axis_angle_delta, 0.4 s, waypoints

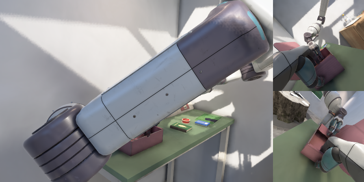R 616 -124 824, 12 0 -99, 3 100 0, 3, tips 22 47 152, 29 69 153, 7 70 154. L 621 72 856, 11 -50 -86, 7 87 -50, 57, tips 21 -21 153, 30 -98 154, 6 -98 154. Base. Camera -67 669 1267, 69 -69 -21, -70 -71 3

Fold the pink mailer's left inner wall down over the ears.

right position: 0.0 0.0 -0.2; rotation: -0.95 -0.04 -0.32 0.1; gripper: 0.0; thumb: 0.4 3.4 -1.6; index: 0.0 -2.0 -0.9; middle: 0.0 -1.3 -0.7
left position: 0.0 0.1 -0.9; rotation: 0.99 0.01 0.11 11.6; gripper: 4.7; thumb: 0.1 -0.6 0.0; index: 0.0 0.4 0.0; middle: 0.0 0.3 0.0
base: 0.0 0.0 0.0
